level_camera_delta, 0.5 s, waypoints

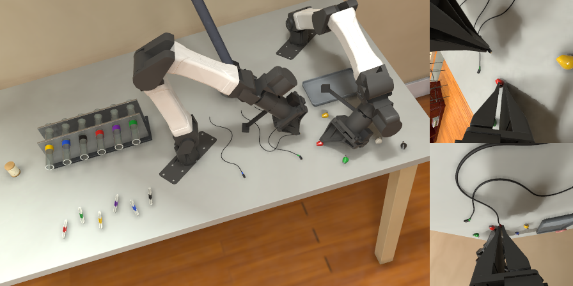R 48 1090 903, 64 77 4, -8 2 100, 5. L 128 1107 882, -61 77 -19, 61 61 52, 8. Camera 1126, -13 77 63, 99 17 0

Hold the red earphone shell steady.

R500500500500500500495 L498499499500499501492
